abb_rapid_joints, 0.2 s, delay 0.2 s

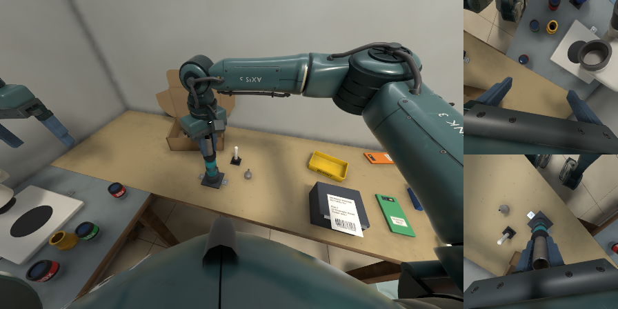R joints 101 5 -97 82 -78 86 -145, 449 49 159, -1 1 -100, -64 77 1, 25. L joints -21 116 24 98 114 -88 18, 408 431 243, 0 0 -100, 0 100 0, 110. Torso joints 311. Base. Head -3 46. Camera 110 -4 480, 70 -3 -72, -5 -100 0
T_ROB_R: MoveAbsJ [101.3,5.2,-96.9,81.6,-77.6,85.6,-144.6], vmax, fine, tool0;
T_ROB_R: g_MoveTo 24.6;
T_ROB_L: MoveAbsJ [-20.7,115.6,24.5,98.3,113.8,-88.3,17.9], vmax, fine, tool0;
T_ROB_L: g_MoveTo 110.0;
Set_torso [310.9];
Set_base [0.0,0.0,0.0];
Set_head [-2.8,45.7];

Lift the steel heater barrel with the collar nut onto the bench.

T_ROB_R: MoveAbsJ [101.7,5.2,-96.5,81.5,-77.2,86.1,-144.6], vmax, fine, tool0;
T_ROB_R: g_MoveTo 0.0;
Set_base [0.1,0.0,0.0];
